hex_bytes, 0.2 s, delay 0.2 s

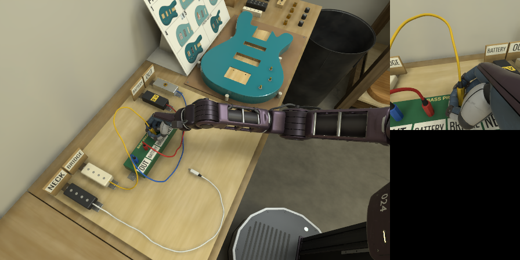R -130 612 340, -56 71 -43, -60 0 80, 0, tips 15 34 90, 17 43 92, 5 37 56, -9 35 49, -18 34 45. Base. Camera 656, 1 86 51, 100 -1 0

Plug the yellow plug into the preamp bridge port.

800800800800800800FFF8007F580D7FE8108078008008008008027F27FF80E7FE800800800
